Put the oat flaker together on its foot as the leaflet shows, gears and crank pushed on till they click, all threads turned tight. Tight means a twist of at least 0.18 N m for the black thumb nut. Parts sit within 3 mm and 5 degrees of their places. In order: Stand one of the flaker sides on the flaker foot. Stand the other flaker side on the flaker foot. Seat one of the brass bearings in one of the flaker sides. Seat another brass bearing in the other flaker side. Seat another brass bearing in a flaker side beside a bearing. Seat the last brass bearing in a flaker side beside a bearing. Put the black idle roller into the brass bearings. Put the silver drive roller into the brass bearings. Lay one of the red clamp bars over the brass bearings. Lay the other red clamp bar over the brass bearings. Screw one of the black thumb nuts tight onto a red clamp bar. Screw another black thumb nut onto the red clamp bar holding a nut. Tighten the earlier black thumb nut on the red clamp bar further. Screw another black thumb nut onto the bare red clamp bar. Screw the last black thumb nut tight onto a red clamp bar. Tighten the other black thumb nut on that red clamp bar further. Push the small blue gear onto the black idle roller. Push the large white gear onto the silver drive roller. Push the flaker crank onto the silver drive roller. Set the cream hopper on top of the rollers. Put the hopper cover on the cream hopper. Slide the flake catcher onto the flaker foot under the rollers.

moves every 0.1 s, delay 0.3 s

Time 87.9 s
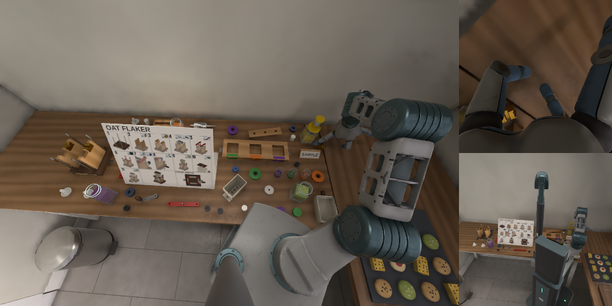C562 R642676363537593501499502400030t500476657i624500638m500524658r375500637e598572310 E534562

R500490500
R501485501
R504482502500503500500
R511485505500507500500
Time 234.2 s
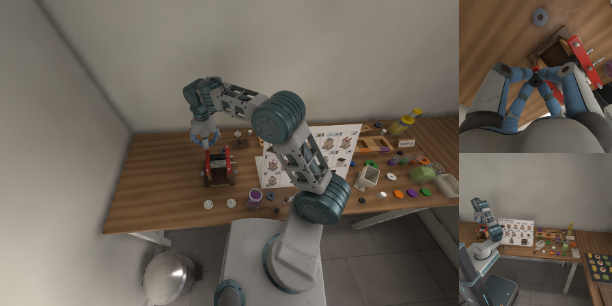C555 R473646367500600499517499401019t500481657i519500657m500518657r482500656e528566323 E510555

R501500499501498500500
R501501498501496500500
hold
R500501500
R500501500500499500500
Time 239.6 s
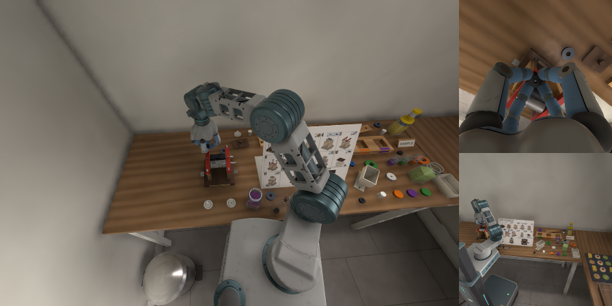C555 R474651367500600500599500485019t500481657i519500656m500518657r482500656e527565323 E510555

hold
R499501500500499500500t500507497i486500493m500484491r515500493
R499501500500497500500t500502499i495500498m500494497r505500498
R499501500500491500500t500499500i501500500m500501500r499500500
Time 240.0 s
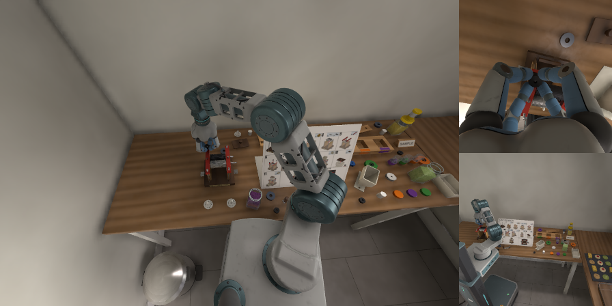C555 R474651367500600500590500456019t500481657i519500656m500518656r482500656e527564323 E510555

R499501500500472500500t500497500i503500500m500503500r497500500
R500501500500454500500t500495500i505500500m500504500r495500500
R500501501500445500500
R500500500500443500500t500498500i502500500e502505500
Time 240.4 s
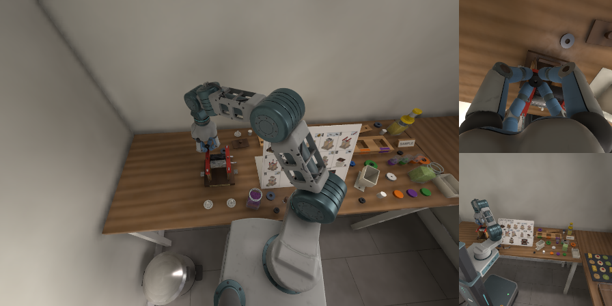C555 R474651367500600500592500461021t500480657i520500657m500520657r481500657e527564323 E510555

R500500500500443500500t500499500i501500500m500502500
R501499500500444500500t500499500i501500500m500503500r498500500
R500500500500444499500
R500500500500444499500t500499501i502500501r498500501
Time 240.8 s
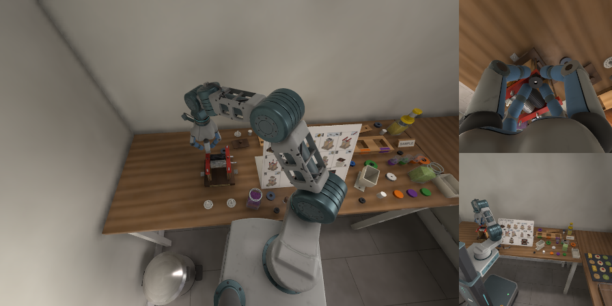C555 R473651367500600500594500534029t500475657i525500657m500523657r476500657e527565323 E510555

R500500500500443500500t500499501m500501501
R500500500500443500500
R500500500500444500500r499500500
R500500500500444500500e501503500
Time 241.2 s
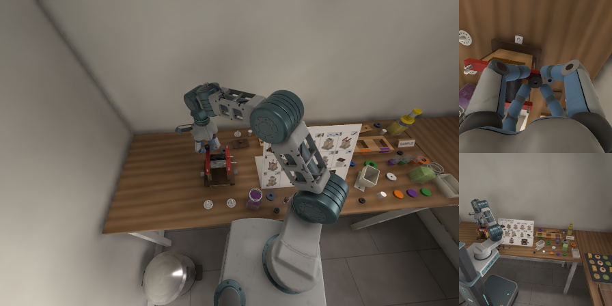C555 R474651367500600500539500592033t500474657i526500657m500526657r475500657e527565323 E510555

R500500500500444500500
R500500500500444500500
R500500500500443500500
R500500500500443499500
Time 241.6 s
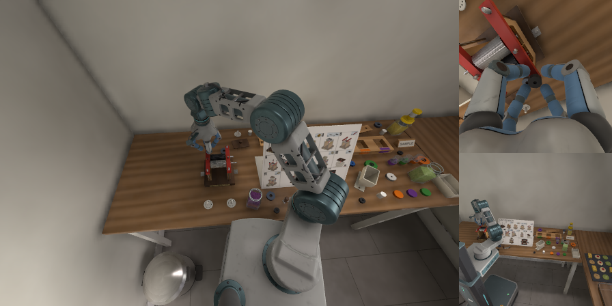C555 R474651367500600500458500591034t500473658i527500658m500527658r473500657e527565323 E510555

R500499500500444499500
R500500500500444500500e501503500
R500500500500444500500
R501500500500444500500
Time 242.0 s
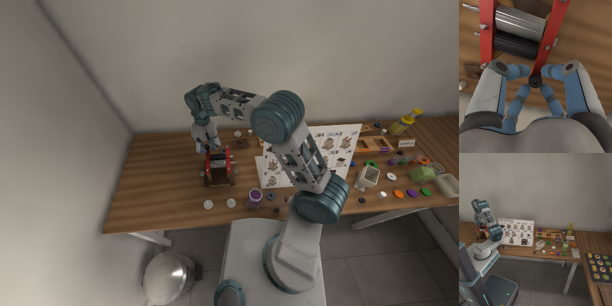C555 R474651367500600500404500529034t500473658i527500658m500527658r473500657e527566323 E510555

R499500500501443500500
R500500500501443500500
R501499499500444500500e501503500
R500500499500444500500
